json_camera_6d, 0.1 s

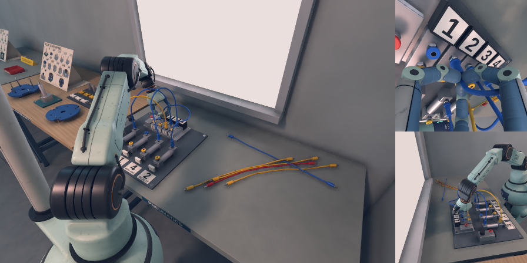R -175 -80 1110, 35 83 44, 84 -7 -54, 2, tips 0 -9 130, 8 6 130, -6 5 131. Base. Camera 693, -1 -80 -60
{"arm": {"position": [-0.175, -0.080, 1.110], "rotation": [0.413, -0.559, 0.719, 0.839, -0.073, -0.539], "gripper": 0.002, "thumb": [0.000, -0.009, 0.130], "index": [0.008, 0.006, 0.130], "middle": [-0.006, 0.005, 0.131]}, "base": [0.000, 0.000, 0.000]}

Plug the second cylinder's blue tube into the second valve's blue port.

{"arm": {"position": [-0.173, -0.076, 1.113], "rotation": [0.414, -0.553, 0.723, 0.837, -0.081, -0.541], "gripper": 0.000, "thumb": [0.000, -0.004, 0.128], "index": [-0.003, -0.002, 0.124], "middle": [0.005, -0.003, 0.124]}, "base": [0.000, 0.000, 0.000]}
